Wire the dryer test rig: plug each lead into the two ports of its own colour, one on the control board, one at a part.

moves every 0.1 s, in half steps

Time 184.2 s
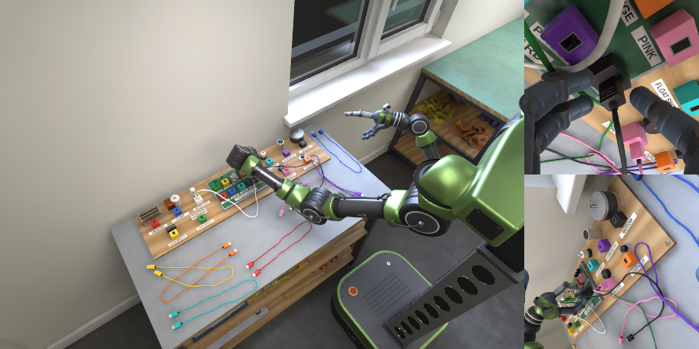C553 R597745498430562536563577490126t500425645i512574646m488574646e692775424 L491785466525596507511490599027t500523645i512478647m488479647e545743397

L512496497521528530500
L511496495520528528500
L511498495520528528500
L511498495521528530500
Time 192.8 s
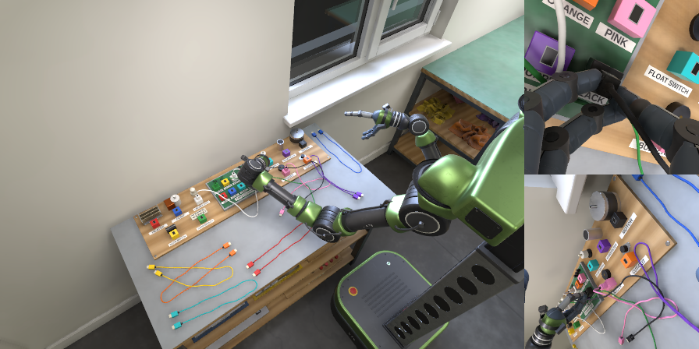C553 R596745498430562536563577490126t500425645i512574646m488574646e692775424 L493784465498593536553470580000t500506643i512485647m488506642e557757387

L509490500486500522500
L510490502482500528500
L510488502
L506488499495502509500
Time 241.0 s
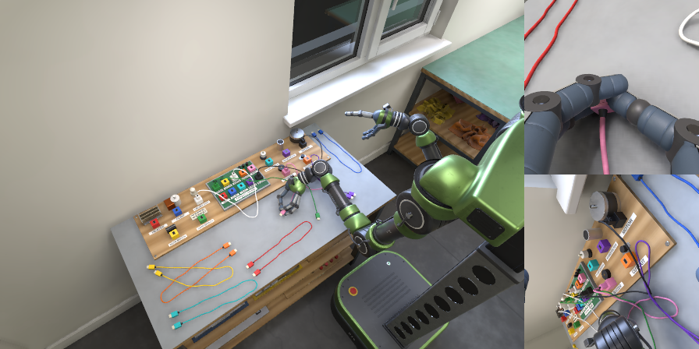C553 R597745499430562536563577490126t500425645i512574646m488574646e692775424 L517797427448544427426521564000t500505641i512503641m488482648e594773379

L505476496522518514500
L508468494528520518500t500478487i500514491m500536480
L511464495529522519500t500483491i500510494m500532483
L514464496529524519500t500488495i500506497m500528487
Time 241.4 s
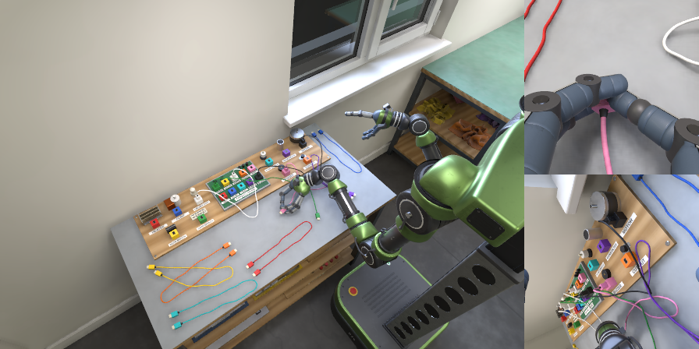C553 R597745498430562536563577490126t500425645i512574646m488574646e692775424 L517792427436549441433503575000t500506642i512503642m488482648e599775369

L514464498529524519500t500492497i500503499m500524489
L516464497529524519500
L519466498531524519500
L520468500530526517500
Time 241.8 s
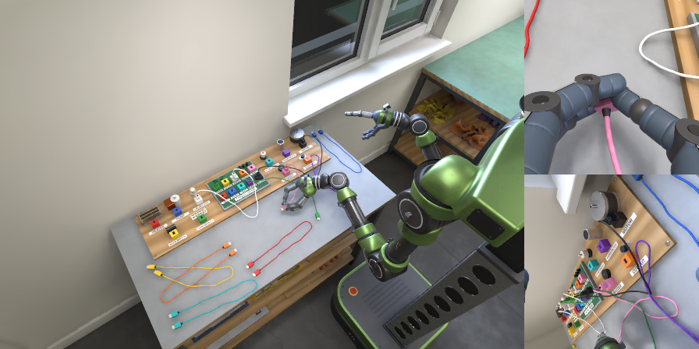C553 R597745498430562536563577490126t500425645i512574646m488574646e692775424 L520786427423550460445482582000t500508644i512502643m488483648e604775358

L521470503530526517500
L522474505530526517500
L522478505530528517500
L521482508529528515500
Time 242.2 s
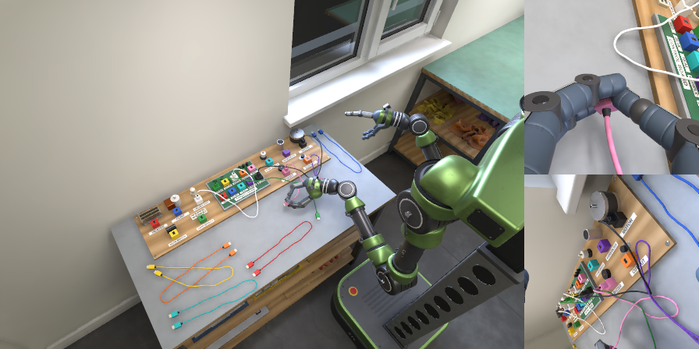C553 R597745498430562536563577490126t500425645i512574646m488574646e692775424 L523782428414548482461463584000t500508644i512502643m488483648e609775346

L521484508528530513500
L523484511527530511500
L523486511529530510500
L522486514528532509500
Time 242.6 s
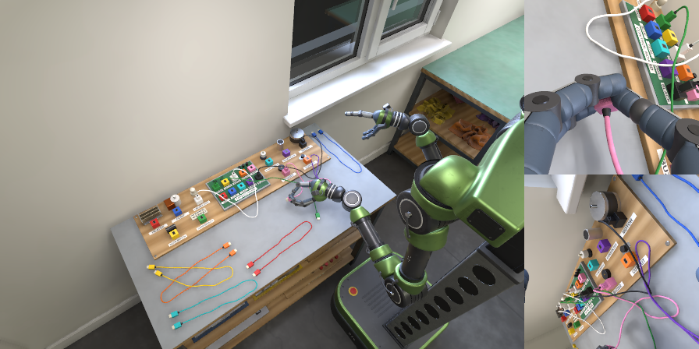C553 R597745498430562536563577490126t500425645i512574646m488574646e692775424 L527779431410543505479447582000t500508644i512502643m488483648e613772336

L521488517528534507500
L522488518524536504500
L523488520523536502500
L522486523519538498500
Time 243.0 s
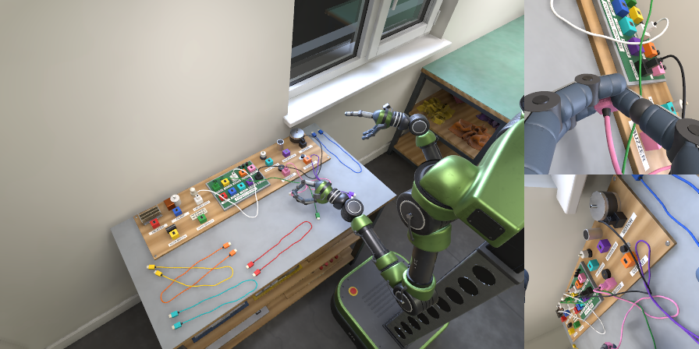C553 R597745498430562536563577490126t500425645i512574646m488574646e692775424 L530777435412538529496435576000t500508644i512502643m488483647e618770329

L523484525517538494500
L523482529513540490500
L524480533509538487500
L523478535504538480500
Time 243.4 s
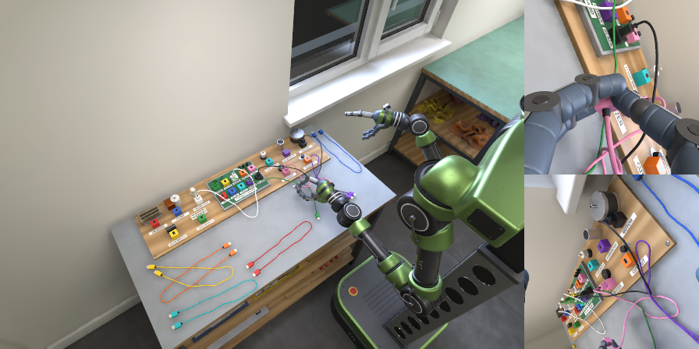C553 R597745498430562536563577490126t500425645i512574646m488574646e692775424 L534774441424540551509429570000t500508644i512502643m488483647e624769329

L522474538500536476500
L520476537493534470500
L518476538490530465500
L516476539487528464500
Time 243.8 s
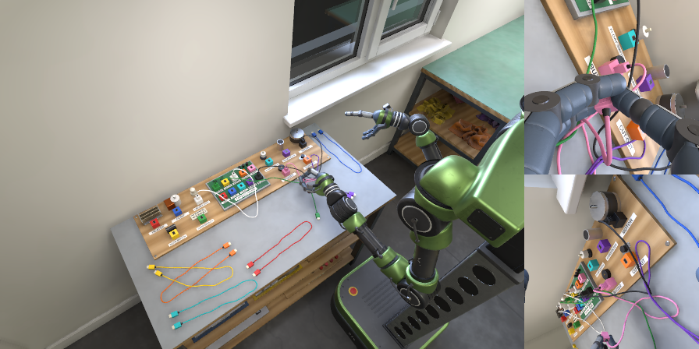C553 R597745498430562536563577490126t500425645i512574646m488574646e692775424 L538770448443553562511430570000t500508644i512502643m488483647e623771335

L516476539485524463500
L514476540482522462500
L514476540480520463500
L513478541478520462500t500490496m500524488
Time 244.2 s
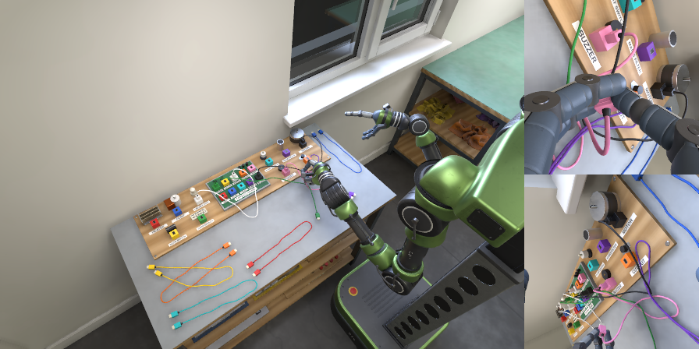C553 R597745498430562536563577490126t500425645i512574646m488574646e692775424 L541767455464570562506435576000t500508644i512502643m488483647e614774347

L513480541476520463500
L511484541476518463500m500524489
L510486544475516465500m500523489
L510490544474514464500
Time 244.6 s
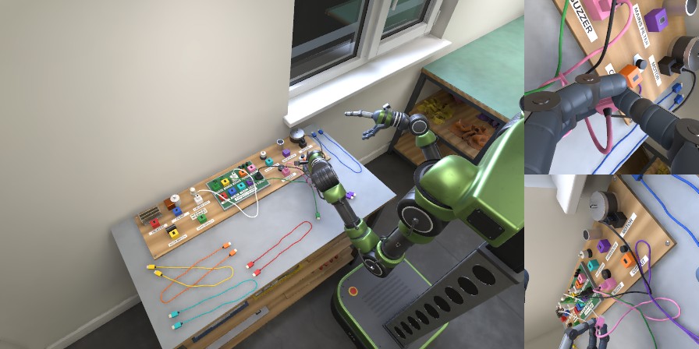C553 R597745498430562536563577490126t500425645i512574646m488574646e692775424 L543765462486583553501446584000t500508644i512502643m488484647e600775362

L510492544474514464500t500487494i500505497m500524488
L509496542474512464500t500489495i500504497m500523489
L507498543474510464500i500504498
L507500543474506464500
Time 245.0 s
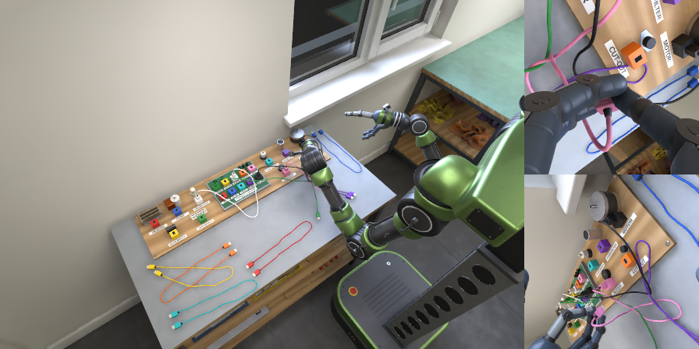C553 R597745498430562536563577490126t500425645i512574646m488574646e692775424 L544765470509591540497460592000t500508644i512502642m488484647e588772377

L509502542473504462500
L510504540473502462500
L512504539474500464500
L510502535476498467500
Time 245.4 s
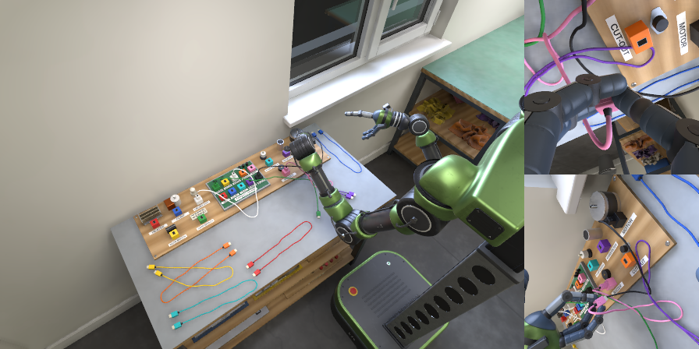C553 R597745498430562536563577490126t500425645i512574646m488574646e692775424 L546766477530592525491476597000t500508644i512502643m488484647e578767389

L510500531478498473500
L508500523481498478500
L508498516486498484500
L506498508493498490500
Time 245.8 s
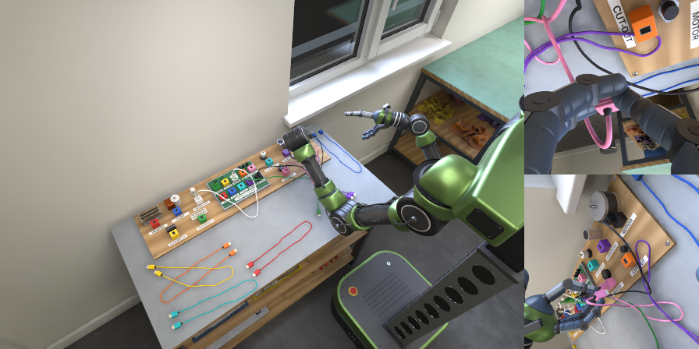C553 R597745498430562536563577490126t500425645i512574646m488574646e692775424 L548766480541590516488488599000t500508644i512502643m488484647e574762396

hold
hold
L501498497500500500500
hold
hold
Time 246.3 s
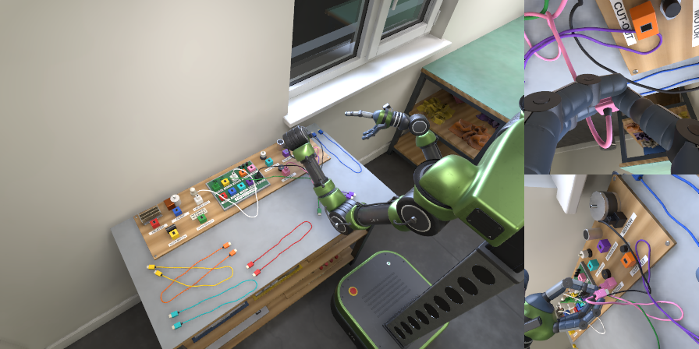C553 R597745498430562536563577490126t500425645i512574646m488574646e692775424 L548766480542589515487489599000t500508644i512502643m488484647e573762396

B500503500
B500513500
B500527500
B500540500
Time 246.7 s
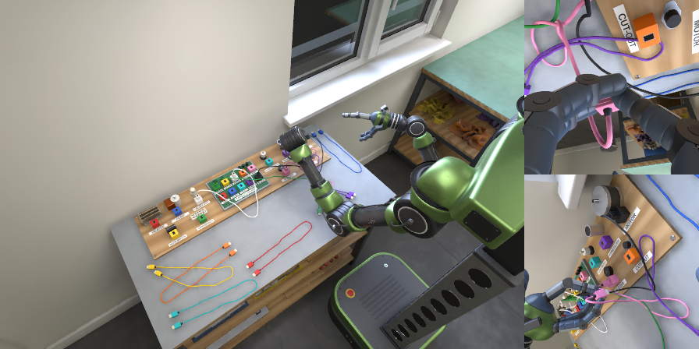C553 R592745495430562536563577490126t500425645i512574646m488574646e688775421 L543766477542590515488489599000t500508644i512502643m488484647e569762393

B500551500
B500558500
B500562500
B499562500
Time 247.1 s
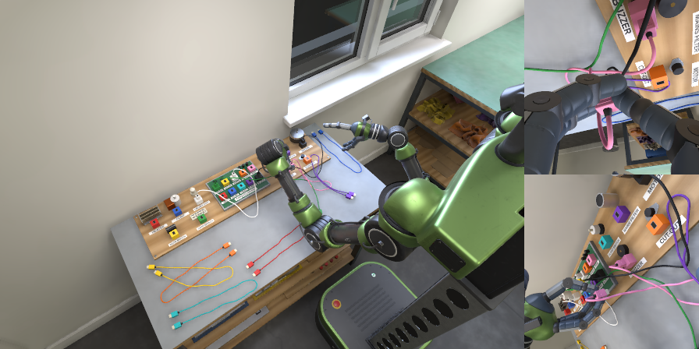C553 R570745480430562536563577490126t500425645i512574646m488574646e668775408 L521766462542589515487489599000t500508644i512502643m488484647e549762380

B499559500
B500552500
B500543500
B500531500
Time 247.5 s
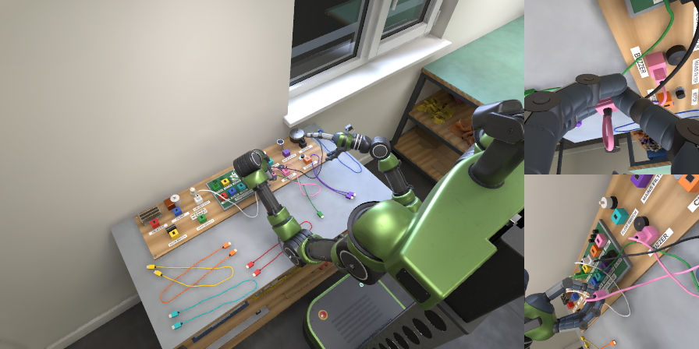C553 R552745468430562536563577490126t500425645i512574646m488574646e649775395 L503766450542589515487489599000t500508644i512502643m488484647e531762367

B500518500
hold
hold
L505498502
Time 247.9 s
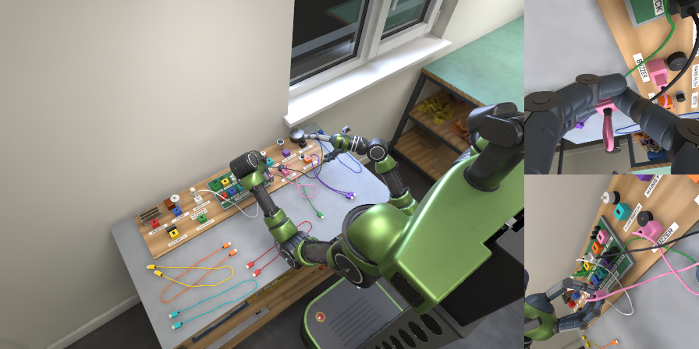C553 R551745467430562536563577490126t500425645i512574646m488574646e646775392 L502766449542589515487489599000t500508644i512502643m488484647e527762365

hold
hold
hold
hold
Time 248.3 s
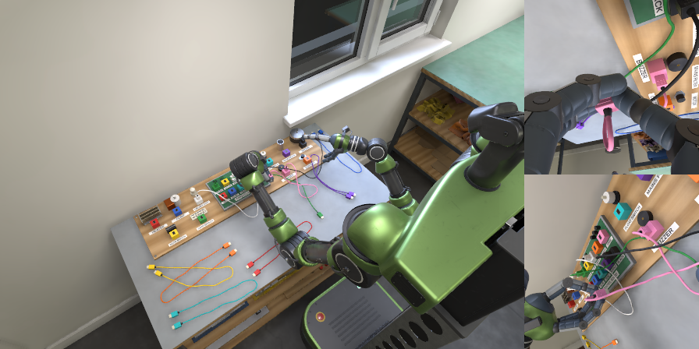C553 R550745467430562536563577490126t500425645i512574646m488574646e646775392 L501766449542589515487489599000t500508644i512502643m488484647e527762365

hold
Lt500490496m500524488
hold
hold
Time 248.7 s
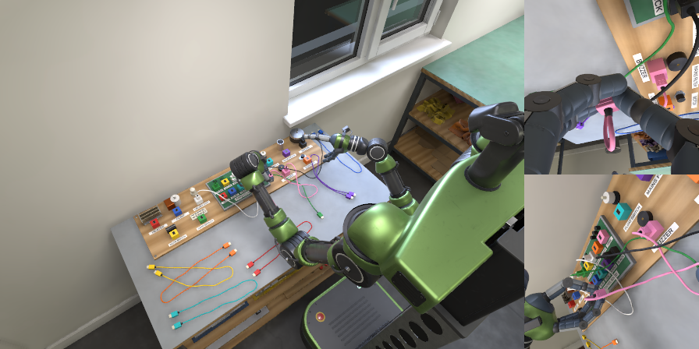C553 R550745467430562536563577490126t500425645i512574646m488574646e646775392 L502766449542589515487489599000t500509644i512502643m488484647e527762365

hold
L490496511
L480492527503502501500
L461488549503504501500
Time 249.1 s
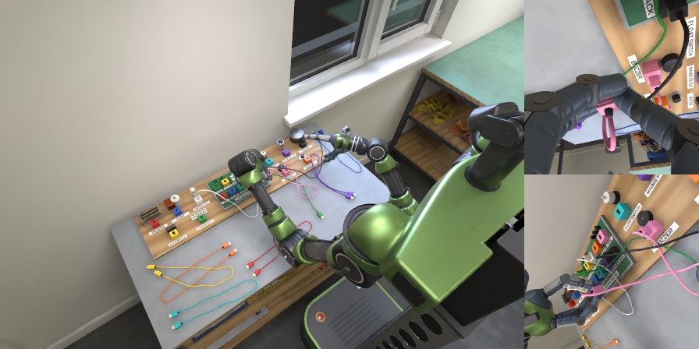C553 R550745467430562536563577490126t500425645i512574646m488574646e646775392 L499766452542589515488489599000t500509645i512502642m488484647e526760366

L449488566504506503500
L438496580
L437506587t500486494i500505497m500524488
L438522589t500482492i500508495m500527486
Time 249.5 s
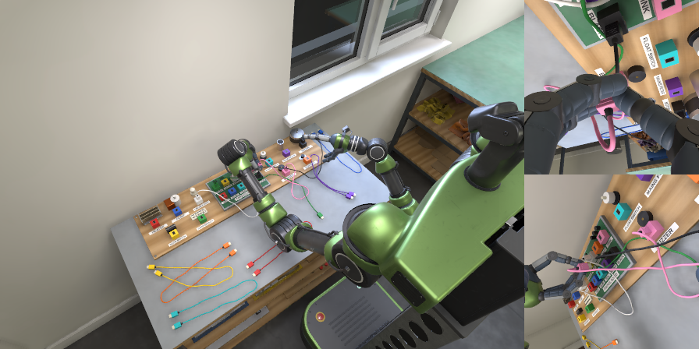C553 R550745467430562536563577490126t500425645i512574646m488574646e646775392 L489766465542589515491488599000t500509645i512503642m488484647e518751375

L443534585500496500500t500479489i500510493m500530484
L452546571t500476486i500513491m500533481
L462550556500494500500t500473483i500514490m500535479
L477550535t500470481i500516489m500538477
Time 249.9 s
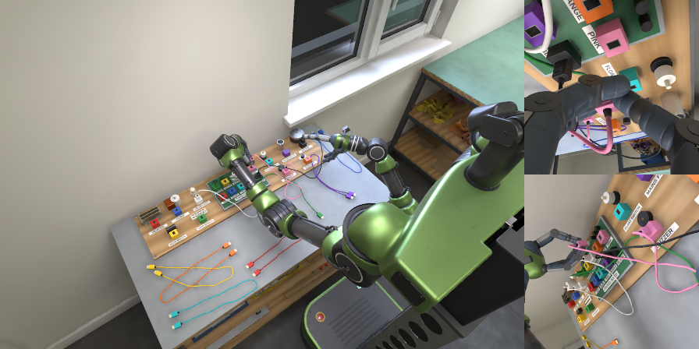C553 R550745467430562536563577490126t500425645i512574646m488574646e646775392 L481773477542589515489489599000t500508644i512505641m488484647e512741384

L487542519498498501500
L497528508t500473484i500514491m500537478
Lt500478488i500509494m500533481
L502504499t500484493i500505497m500529485
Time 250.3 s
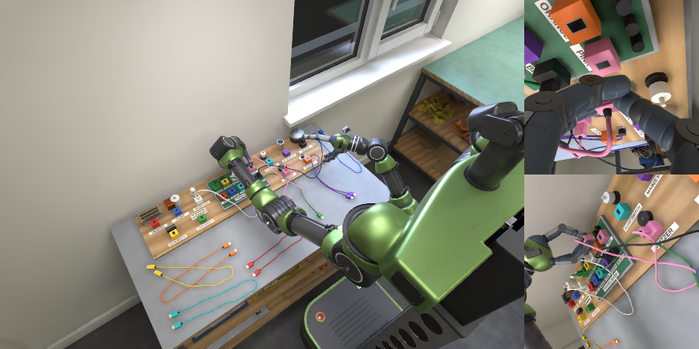C553 R550745467430562536563577490126t500425645i512574646m488574646e646775392 L480778479542589514488490599000t500508644i512505641m488484647e511738386

Lt500489496i500501499m500525488
Lt500490497i500501500m500523489
Lt500489496i500501499
L501500497501498502500
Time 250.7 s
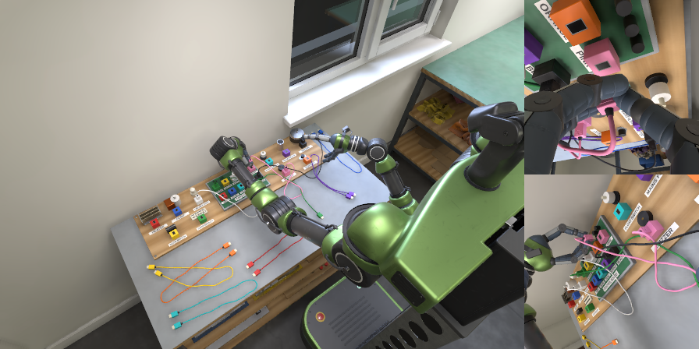C553 R550745467430562536563577490126t500425645i512574646m488574646e646775392 L480778479542590515488489599000t500509645i512503642m488485647e511738385

L503504496502498504500
L503510496503498507500
L504514498503498507500
L504514498503498507500
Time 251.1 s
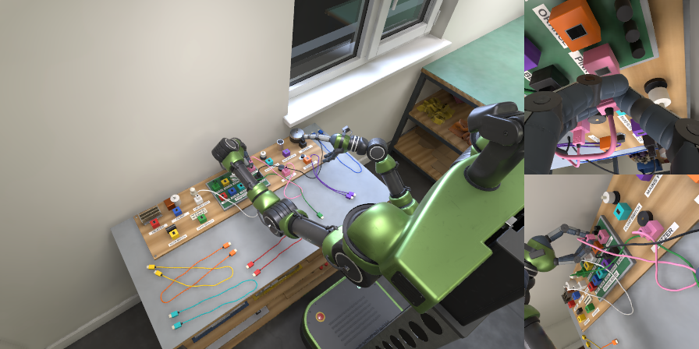C553 R550745467430562536563577490126t500425645i512574646m488574646e646775392 L480780479539591517487487598000t500509645i512503642m488485647e513740384

L504512498
L503512496
L501508497t500487494
L501510497
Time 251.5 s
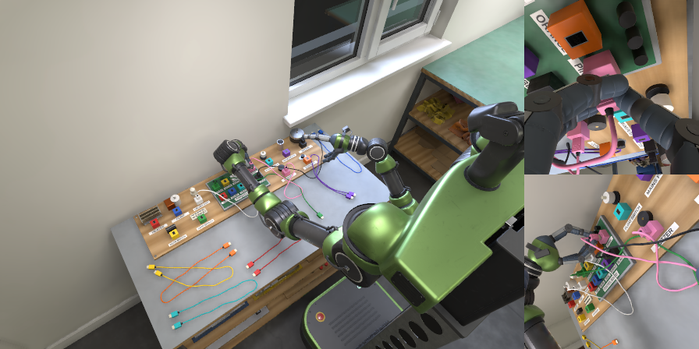C553 R550745467430562536563577490126t500425645i512574646m488574646e646775392 L480782479538591517487487598000t500509645i512503642m488485646e514742383

L500508500
L502508499
hold
Lt500484492i500505497m500525488
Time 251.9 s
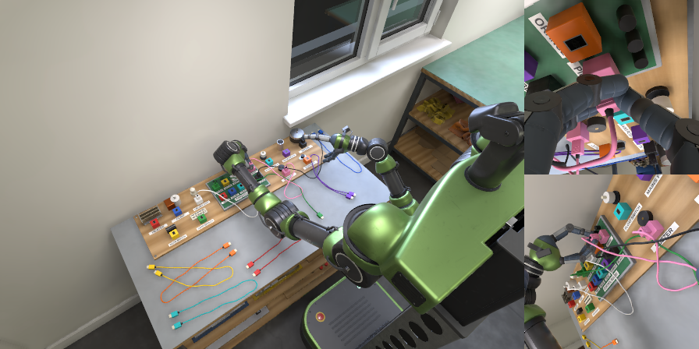C553 R550745467430562536563577490126t500425645i512574646m488574646e646775392 L480783479538591518487486598000t500509645i512503642m488485646e514742383

Lt500480489i500508495m500527486
Lt500476487i500511494m500530484
Lt500473484i500513492m500533482
Lt500469479i500516489m500537478
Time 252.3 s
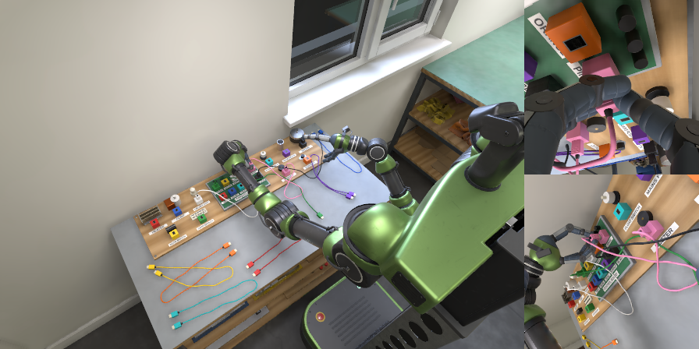C553 R550745467430562536563577490126t500425645i512574646m488574646e646775392 L480783479538591517487487598000t500508644i512505641m488485646e514742383

L501508497
L501512497501502497500
L504514498495504504500t500470481
L505514502491506513500
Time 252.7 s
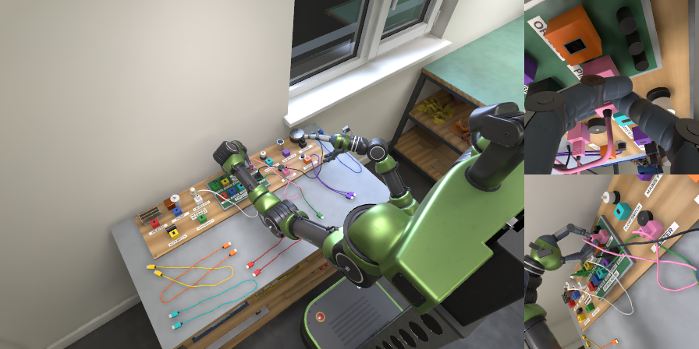C553 R550745467430562536563577490126t500425645i512574646m488574646e646775392 L480784479537591516488487598000t500507644i512506640m488484646e513741384

L508514503487504519500
L508516503487502519500
hold
L504518498497500504500
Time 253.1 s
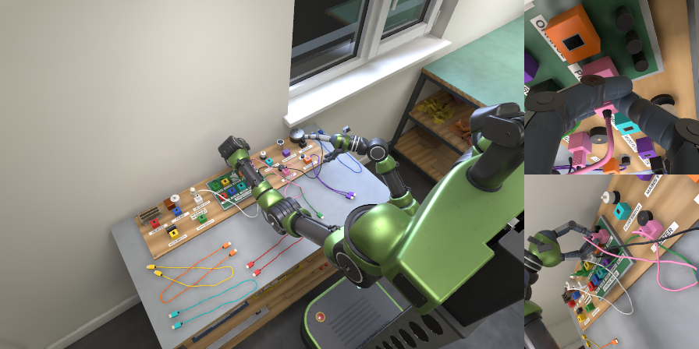C553 R551745466430562536563577490126t500425645i512574646m488574646e646775392 L481784480529595510491492599000t500507644i512506640m488484646e515740386

L500520496505500491500
L497522493511500481500
L494520492514500478500t500467476m500534483
L494520492513500481500
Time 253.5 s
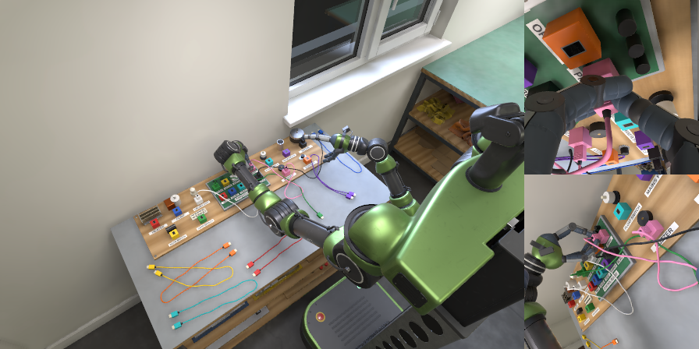C553 R550745467430562536563577490126t500425645i512574646m488574646e646775392 L480785479538591516490487599000t500506643i512506640m488483646e513740385

L497514495506500490500
L500512496501500502500
L504514500492500515500t500469477m500536481
L508514503485500525500
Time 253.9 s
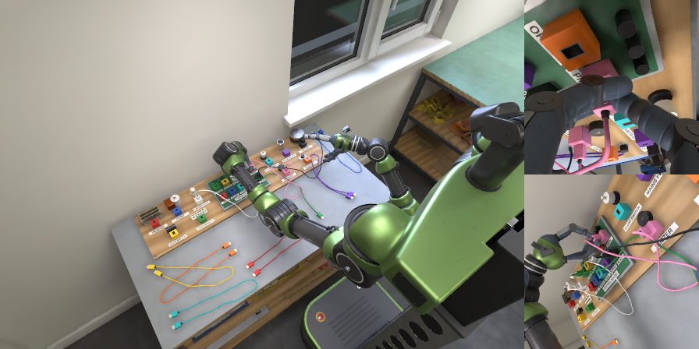C553 R551745467430562536563577490126t500425645i512574646m488574646e646775392 L480785479537592516490487599000t500506643i512506640m488483647e513741384

L511516504481500529500
L510518502482500526500
hold
L504520498497500504500t500470479m500537481
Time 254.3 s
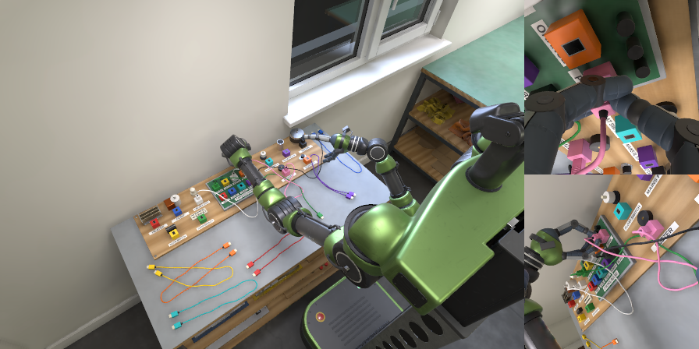C553 R550745466430562536563577490126t500425645i512574646m488574646e646775392 L480785480525596508491495599000t500505642i512506640m488482647e516740387

L502522495506500493500
L499520494509500487500t500470478m500536482
hold
L500520496504500494500
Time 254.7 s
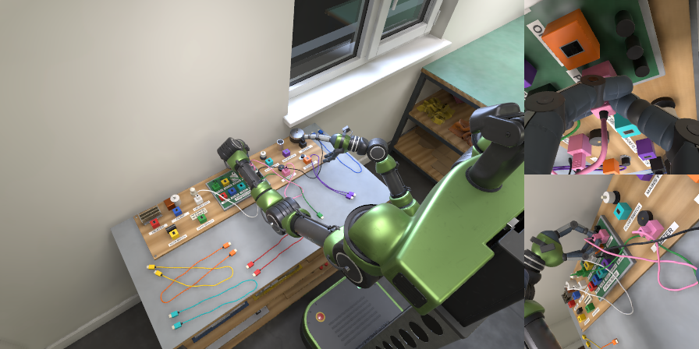C553 R550745466430562536563577490126t500425645i512574646m488574646e646775392 L480785480531594512490491599000t500505642i512506640m488482647e515740386

hold
hold
hold
L503512496
L503506496t500476485i500511493m500528488
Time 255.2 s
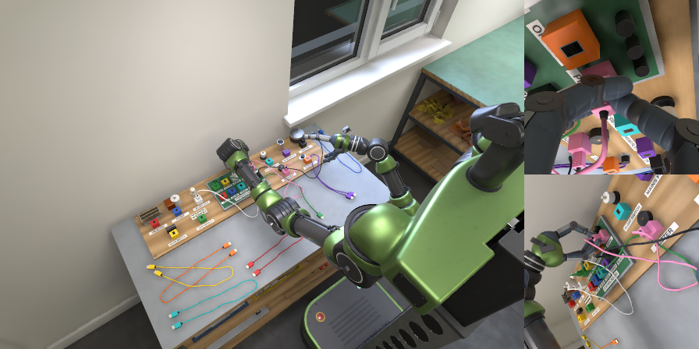C553 R550745467430562536563577490126t500425645i512574646m488574646e646775392 L480785480532594512490491599000t500505642i512506640m488482647e514740386

Lt500491496i500504498m500510497
L500506496t500501500i500499500m500499500
Lt500502500i500498500m500499500
Lt500503500i500497500m500498500
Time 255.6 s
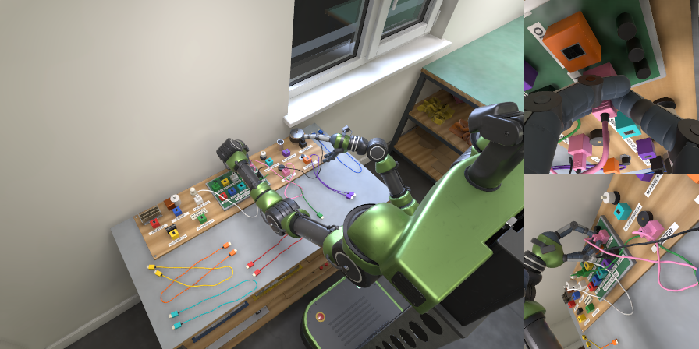C553 R550745467430562536563577490126t500425645i512574646m488574646e646775392 L480786479532594512490491599000t500509643i512504640m488480647e515741385

Lt500503499i500496500m500497500
Lt500508501i500483504m500493500
Lt500510502i500480506
Lt500509503i500481506m500492500
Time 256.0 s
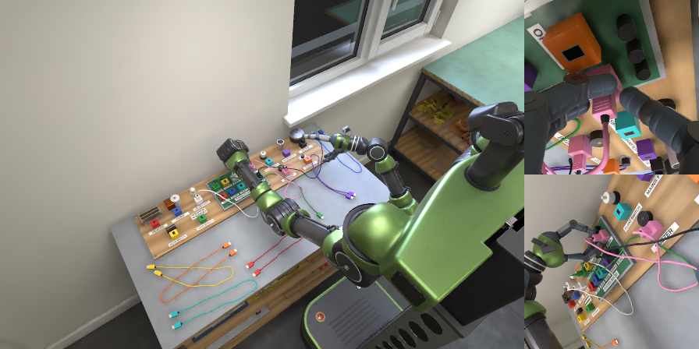C553 R550745467430562536563577490126t500425645i512574646m488574646e646775392 L480786479531594512490491599015t500516644i512493642m488475647e515741385

Li500484505m500500499
Lt500503501i500485505m500505500
Li500486504m500507500
Li500487504
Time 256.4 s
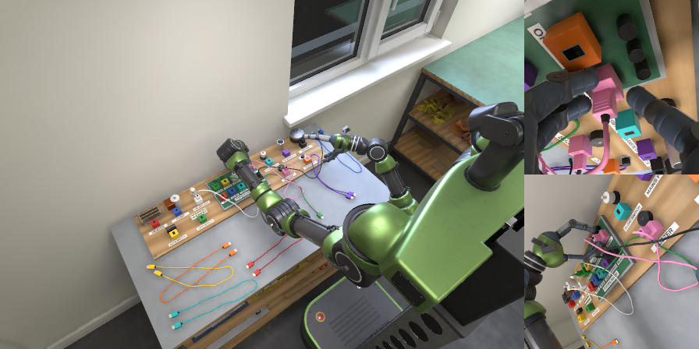C553 R550745467430562536563577490126t500425645i512574646m488574646e646775392 L480786479531594512490491599023t500520645i512481646m488478647e515741385

Lt500501500i500493502
L500500496
L501498493
hold
L501496493
